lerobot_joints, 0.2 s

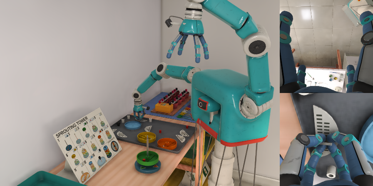R joints 46 85 -101 59 119 -47 -21, 276 -738 24, -12 -11 -99, 99 -8 -11, 7, tips 0 -10 122, 10 0 123, 0 10 123, -10 0 122. L joints 161 52 -146 49 -29 115 -82, 395 334 716, 10 0 -100, 0 -100 0, 126, tips 0 73 123, 73 0 123, 0 -73 123, -73 0 123. Torso joints 523. Base. Camera 839 1264 916, -26 -91 -31, -96 28 -2
{"right_j1.pos": 46.0, "right_j2.pos": 85.2, "right_j3.pos": -101.4, "right_j4.pos": 59.1, "right_j5.pos": 119.0, "right_j6.pos": -46.9, "right_j7.pos": -21.0, "right_grip.pos": 5, "right_thumb_x.pos": 0.0, "right_thumb_y.pos": -10.5, "right_thumb_z.pos": 122.3, "right_index_x.pos": 10.2, "right_index_y.pos": 0.0, "right_index_z.pos": 122.6, "right_middle_x.pos": 0.0, "right_middle_y.pos": 9.8, "right_middle_z.pos": 122.6, "right_ring_x.pos": -9.5, "right_ring_y.pos": 0.0, "right_ring_z.pos": 122.4, "left_j1.pos": 161.0, "left_j2.pos": 51.9, "left_j3.pos": -145.7, "left_j4.pos": 48.7, "left_j5.pos": -29.1, "left_j6.pos": 115.5, "left_j7.pos": -81.6, "left_grip.pos": 100, "left_thumb_x.pos": 0.0, "left_thumb_y.pos": 72.7, "left_thumb_z.pos": 123.1, "left_index_x.pos": 72.8, "left_index_y.pos": 0.0, "left_index_z.pos": 123.1, "left_middle_x.pos": 0.0, "left_middle_y.pos": -72.8, "left_middle_z.pos": 123.1, "left_ring_x.pos": -72.8, "left_ring_y.pos": 0.0, "left_ring_z.pos": 123.1, "t1.pos": 522.6, "forward.pos": 0.0, "left.pos": 0.0, "turn_left.pos": 0.0}

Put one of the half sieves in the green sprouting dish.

{"right_j1.pos": 46.1, "right_j2.pos": 85.4, "right_j3.pos": -101.4, "right_j4.pos": 59.3, "right_j5.pos": 119.0, "right_j6.pos": -46.9, "right_j7.pos": -21.0, "right_grip.pos": 0, "right_thumb_x.pos": 0.0, "right_thumb_y.pos": -1.4, "right_thumb_z.pos": 117.2, "right_index_x.pos": -6.3, "right_index_y.pos": 0.0, "right_index_z.pos": 112.9, "right_middle_x.pos": 0.0, "right_middle_y.pos": -6.6, "right_middle_z.pos": 112.9, "right_ring_x.pos": 5.3, "right_ring_y.pos": 0.0, "right_ring_z.pos": 113.6, "left_j1.pos": 161.0, "left_j2.pos": 51.9, "left_j3.pos": -145.8, "left_j4.pos": 48.7, "left_j5.pos": -29.1, "left_j6.pos": 115.5, "left_j7.pos": -81.6, "left_grip.pos": 100, "left_thumb_x.pos": 0.0, "left_thumb_y.pos": 72.7, "left_thumb_z.pos": 123.1, "left_index_x.pos": 72.8, "left_index_y.pos": 0.0, "left_index_z.pos": 123.1, "left_middle_x.pos": 0.0, "left_middle_y.pos": -72.8, "left_middle_z.pos": 123.1, "left_ring_x.pos": -72.8, "left_ring_y.pos": 0.0, "left_ring_z.pos": 123.1, "t1.pos": 522.7, "forward.pos": 0.0, "left.pos": 0.0, "turn_left.pos": 0.0}
